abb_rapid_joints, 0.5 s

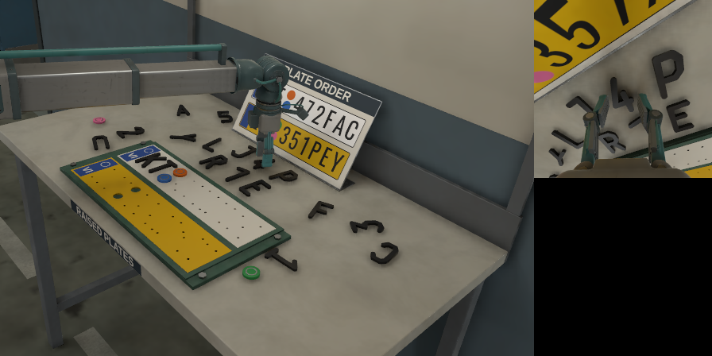R joints 17 88 213 208 0 -88 11, 893 -255 20, 0 0 -100, -46 -89 0, 47. Torso joints 663. Camera -6 -1157 710, 61 60 -51, 73 -68 7
MoveAbsJ [16.9,87.7,212.9,208.3,0.1,-87.7,10.5], vmax, fine, tool0;
g_MoveTo 46.5;
Set_torso [662.8];

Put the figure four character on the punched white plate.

MoveAbsJ [16.9,87.1,213.3,208.7,0.1,-87.1,10.5], vmax, fine, tool0;
g_MoveTo 6.5;
